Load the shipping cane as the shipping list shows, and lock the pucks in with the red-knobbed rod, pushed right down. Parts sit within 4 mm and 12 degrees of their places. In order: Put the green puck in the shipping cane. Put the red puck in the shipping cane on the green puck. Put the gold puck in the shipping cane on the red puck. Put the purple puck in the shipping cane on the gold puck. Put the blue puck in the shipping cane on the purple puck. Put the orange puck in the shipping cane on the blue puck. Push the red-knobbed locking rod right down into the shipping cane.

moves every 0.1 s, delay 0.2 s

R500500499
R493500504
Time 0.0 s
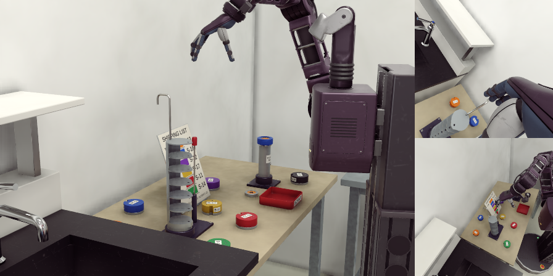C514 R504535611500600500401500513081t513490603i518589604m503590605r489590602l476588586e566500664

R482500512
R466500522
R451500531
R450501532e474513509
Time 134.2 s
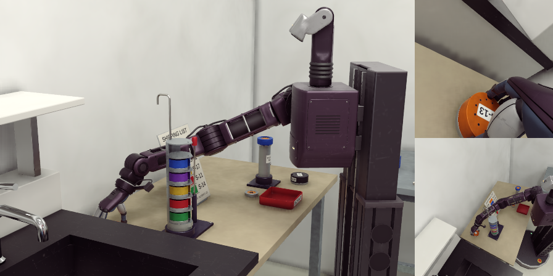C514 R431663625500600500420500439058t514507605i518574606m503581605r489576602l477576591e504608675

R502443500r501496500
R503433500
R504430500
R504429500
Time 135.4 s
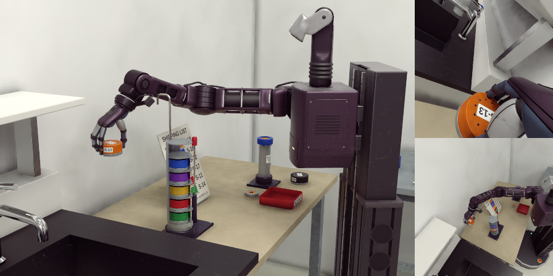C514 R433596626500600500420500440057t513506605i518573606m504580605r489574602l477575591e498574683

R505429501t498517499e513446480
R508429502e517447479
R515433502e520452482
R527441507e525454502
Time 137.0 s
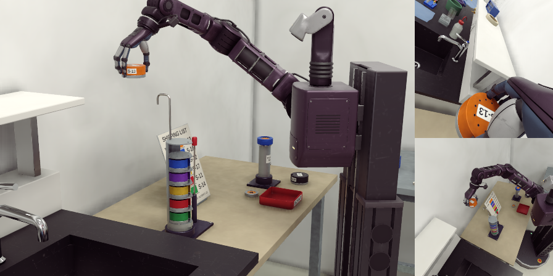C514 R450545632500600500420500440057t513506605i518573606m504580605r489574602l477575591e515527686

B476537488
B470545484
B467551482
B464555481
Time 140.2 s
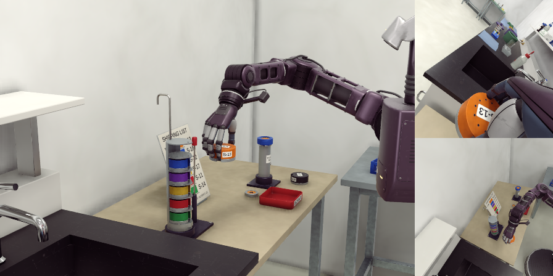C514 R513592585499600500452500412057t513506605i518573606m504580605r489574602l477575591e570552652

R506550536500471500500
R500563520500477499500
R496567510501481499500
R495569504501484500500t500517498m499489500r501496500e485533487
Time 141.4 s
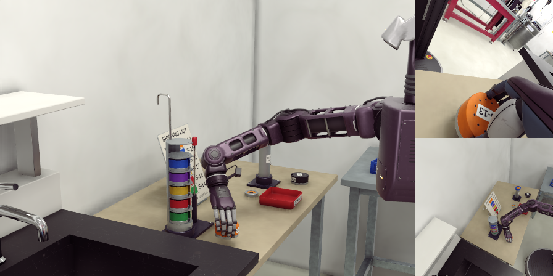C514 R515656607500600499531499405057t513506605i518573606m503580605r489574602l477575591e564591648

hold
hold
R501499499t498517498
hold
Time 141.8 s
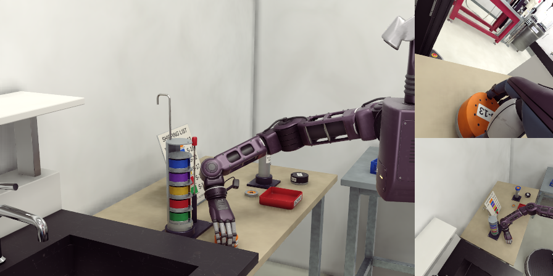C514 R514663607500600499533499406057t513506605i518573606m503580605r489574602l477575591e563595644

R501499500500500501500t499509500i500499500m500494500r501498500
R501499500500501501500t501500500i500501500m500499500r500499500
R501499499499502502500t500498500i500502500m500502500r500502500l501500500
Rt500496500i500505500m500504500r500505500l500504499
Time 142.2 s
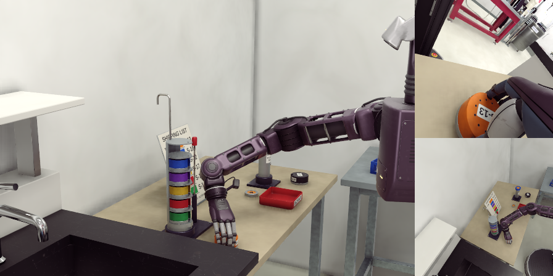C514 R514663607499600499533500406058t513506605i518573606m502580605r489574602l477575591e563595645

R501500499499505504500t500488500i500511500m500510500r500513500l500511495
R502500499498510508500t500484498i500514498r500512500l499512495
R504501499498518514500t500488498i500513497m501505500l499509495
R505500499498526520500t499495499i500505498m501501500r500505500l499504498e535493538
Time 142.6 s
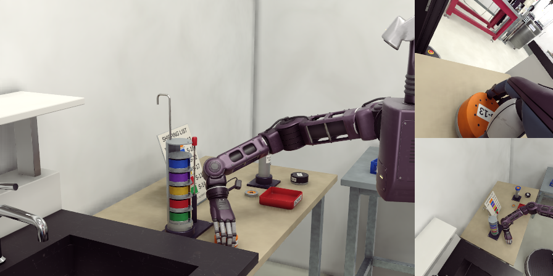C514 R514663607496600498529500404074t513497605i518582606m502587605r489583602l477581589e564595646

R505499498498527522500e533491534
R504498497499522518500
R503499497500516514500
R501500497501514511500
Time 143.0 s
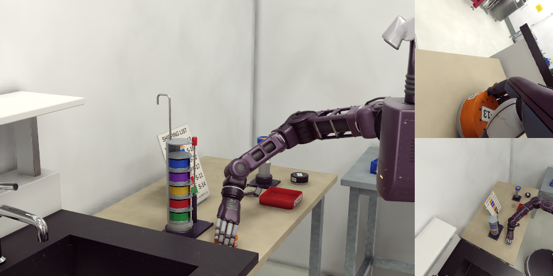C514 R515663607472596501498501400081t513489603i518589604m503590605r489590602l476588586e576593659

R502500497501513511500
R504500496501513510500e511506506
R504501495502513511500e522529506
R502501496504515512500e529544503
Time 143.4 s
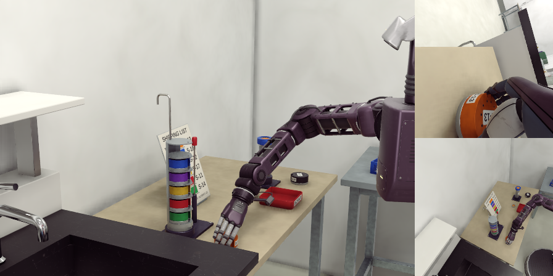C514 R515663607460591508482501402081t513489603i518589604m503590605r489590602l476588586e579589663

R501500498505517513500
R500500499506519514500
R501502496509524518500
R501502495513530521500
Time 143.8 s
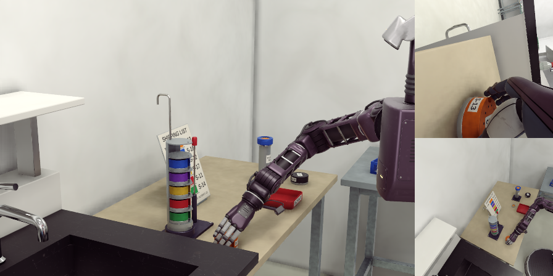C514 R516663606450584520464500407081t513489603i518589604m503590605r489590602l476588586e588602664

R500501494516533522500
R500500494517532520500
R500501494516526515500
R500501495512518510500e499529464
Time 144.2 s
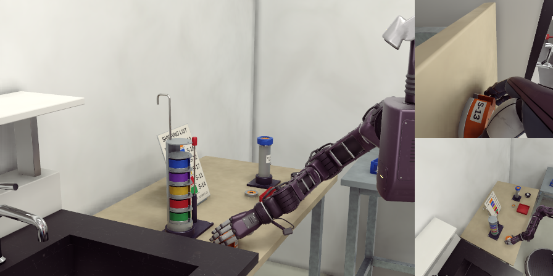C514 R516663606444567549434500425081t512489603i518589604m503590605r489590602l476588586e594621655

R500501497508510505500e501517478
hold
hold
hold
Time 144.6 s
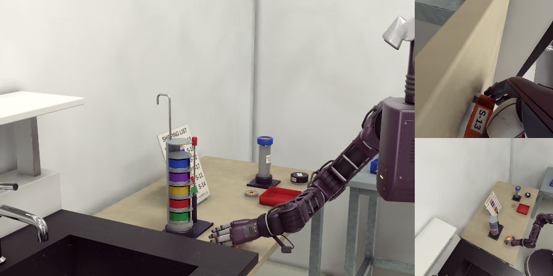C514 R516663605452549573416499446081t512489603i518589604m503590605r489590602l476588586e593633641

hold
hold
hold
R499500499
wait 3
Rt500508502i500490502m500493500r500493500l500495503
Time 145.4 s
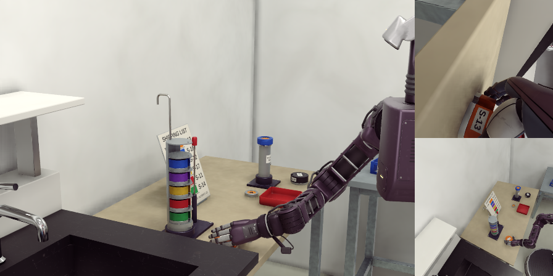C514 R516663605452548574416500446081t513489603i518589604m503590605r489590602l476588586e593633641

Rt500513502i500483502m500488500r500488500l500491504
Rt500513501m500488500r500489500
Ri500493500m500488500r500489500l501492503
Rt500500501i499500500m500501500r500495500l500497502
Rt500508502i499495501m500499500
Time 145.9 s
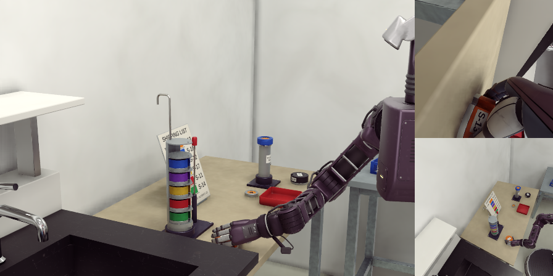C514 R516663605452548574416500446070t512497605i518578606m503581605r489582602l476581589e593633641

Rt500516502i499490501m500498500
Rt500519502m500496500
Rt501519501i500488500m500494500r500498500l500498501
Rt501517500i500487499
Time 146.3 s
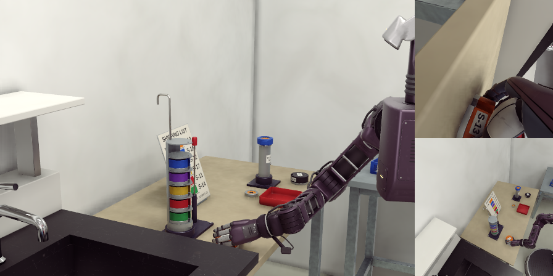C514 R516663605452548574416500446064t513501606i517576606m503578606r489575602l477577591e593633641

hold
Rm500494499
Rt500518500i500486500m500494499r500499500l500499500
Rr500502500
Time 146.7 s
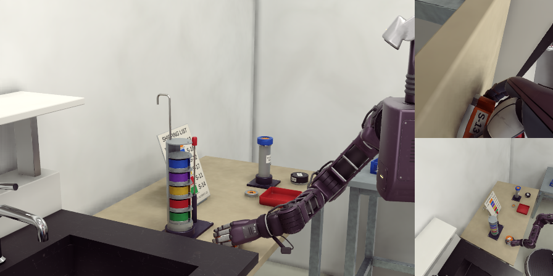C514 R516663605452548574416500446062t513502606i518576605m503577606r489573602l477575592e593633641

Rr500509499l501507497
Ri499487500m500494500l500508497
Rt501519500r500509499l499506498
Rr499509498l497504498
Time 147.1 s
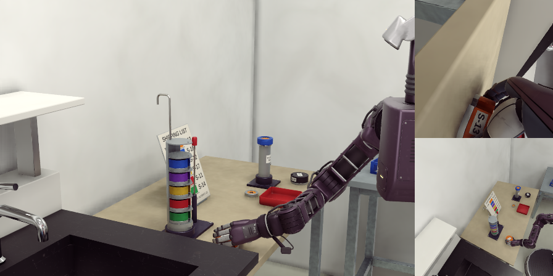C514 R516663605452548574416500446062t513502606i518576605m503577605r489578602l477578591e593633641

Rr499509498
Rr499509498l498503499
Rr500509497
Rt500519500r500508497
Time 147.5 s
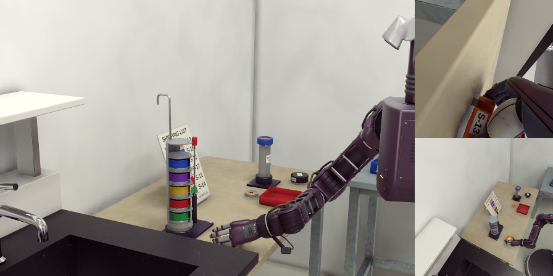C514 R516663605452548574416500446062t513502606i517576605m503577605r489587600l475581589e593633641

Rr500507498l499503498
hold
hold
R500489499500499500500r499505498l498505497e503501502
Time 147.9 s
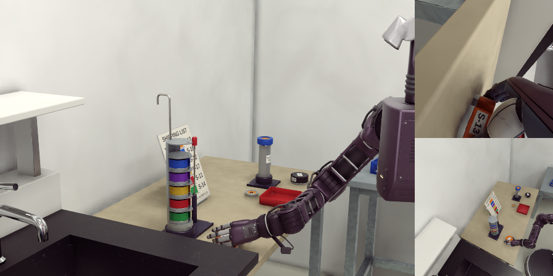C514 R516663605452548574416500446062t513502606i517576605m503577605r488598597l474584588e593633641

R499477500500497500500r499506498e505501503
R497461502500494500500e508500507
R495449505500490500500r500504499l499505497e507496510
R493440507500487500500l499505497e500486519
R491435508500485500500l499505497e491473527
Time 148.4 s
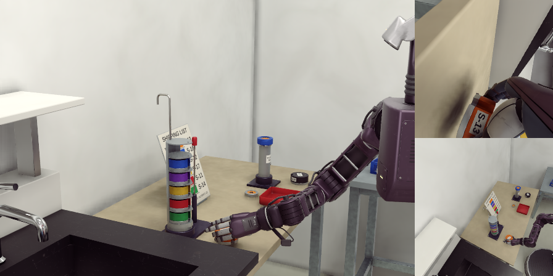C514 R515658605451548572417500444062t513502606i518576605m503577605r487605595l473586587e595633642

R490434508501484501500e486463532
R489435509501483501500
R490435509500483500500
R490435509500483500500
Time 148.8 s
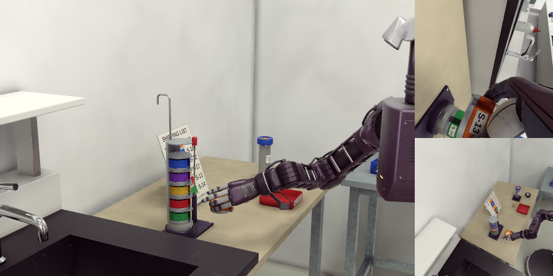C514 R512636608439549563428500431062t513502606i518576605m503577605r488608595l472591584e593625650

R488441509500485500500
R486449510500487500500
R483464510499491500500
R483480509500495500500
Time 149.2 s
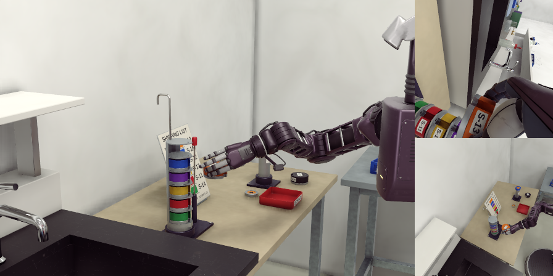C514 R507610611426548547447500415062t513502606i518576605m503577605r488607595l472591584e588608661

R489493505500498500500
hold
R500499499
hold
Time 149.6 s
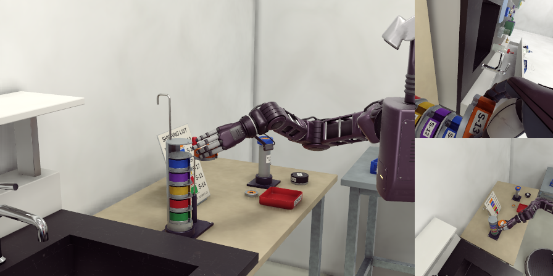C514 R501600615422549540455500411062t513502606i518576605m503577605r488607595l472591584e586601663

hold
R495500502501496501500
R489500506501493502500
R483500510501493503500
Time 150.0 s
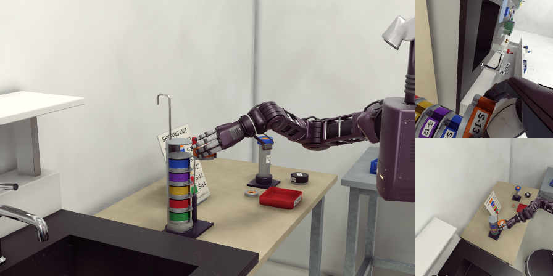C514 R500600615422549539455500411062t513502606i518576605m503577605r488607595l472591584e586601663

R480499510
R479499510
R478498509
R479499510
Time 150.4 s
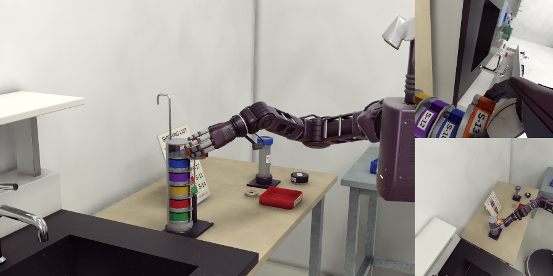C514 R494600619418546534461500408062t513502606i518576605m503577605r488607595l472591584e587599664

R481499509
R485499507
R489499504
R492499503
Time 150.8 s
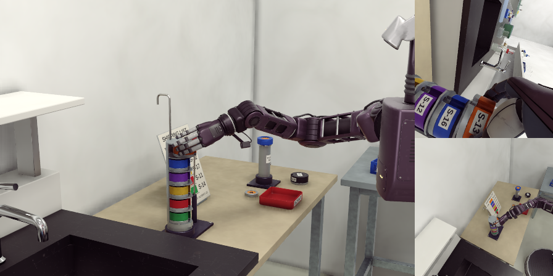C514 R485600623418546534461500408062t513502606i518576605m503577605r488607595l472591584e583598663

R494499503
hold
R499499500
hold
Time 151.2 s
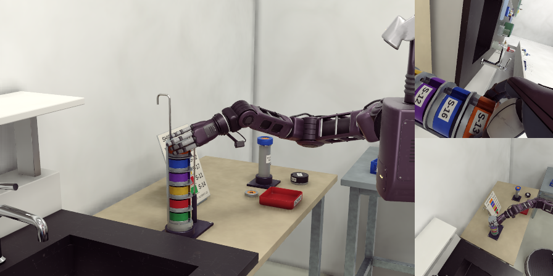C514 R482600625418546534461500408062t513502606i518576605m503577605r488607595l472591584e581598661

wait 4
R502499499
hold
hold
R501499499
hold
Rt497494499i500505500m500507500l498505496
Rt496485496i500510498m500516498
Rt495477492i501517496m500517498
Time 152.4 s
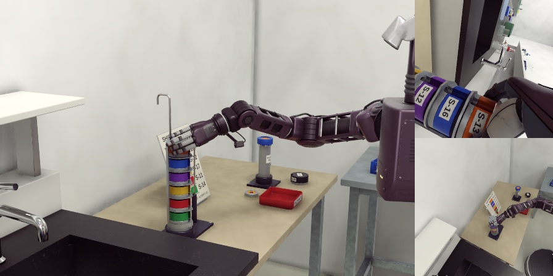C514 R482600625418546534461500408062t514502606i518576605m503577605r488607595l472591584e581597661

Rt497482493i501517495m500517496l499504496
Rt499493497i501509497m500510498l499504496
Rt500501501i500504499m500506500l499504496
Ri500502500m500503501l498504496
